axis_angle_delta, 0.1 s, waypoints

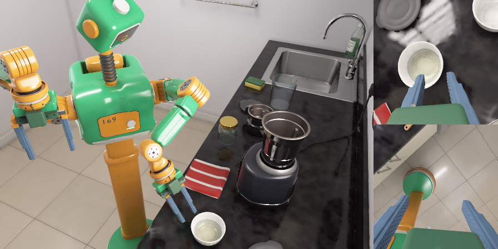R 337 -182 368, 0 0 -100, 0 -100 0, 80. L 447 123 116, 38 32 -87, 30 -93 -21, 32. Camera 939 -59 855, -74 27 -62, 34 94 0

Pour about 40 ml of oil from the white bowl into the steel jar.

right position: 0.0 0.1 0.0
left position: 1.3 -0.1 -3.0; rotation: 0.41 -0.80 0.43 2.3
